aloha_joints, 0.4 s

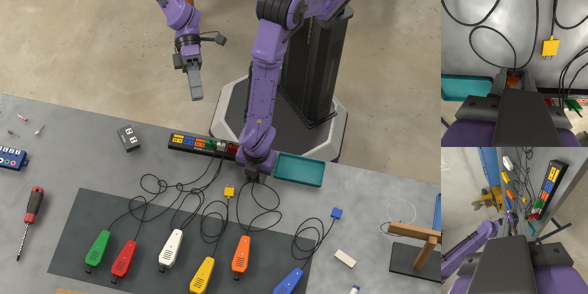R joints 74 14 89 103 26 34 -57, 446 224 155, 32 86 -40, -11 -38 -92, 20. L joints 136 15 -26 112 25 -28 0, 402 444 15, 0 0 -100, 62 -79 0, 35. Torso joints 769. Camera 908 1184 1755, -24 -43 -87, -86 51 -2
[2.381, 0.265, -0.447, 1.947, 0.440, -0.488, -0.001, 0.37, 1.285, 0.249, 1.556, 1.799, 0.456, 0.590, -1.001, 0.21, 0.769]

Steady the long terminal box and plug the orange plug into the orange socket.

[2.378, 0.266, -0.445, 1.945, 0.440, -0.488, -0.001, 0.00, 1.285, 0.248, 1.556, 1.797, 0.457, 0.589, -1.001, 0.21, 0.769]
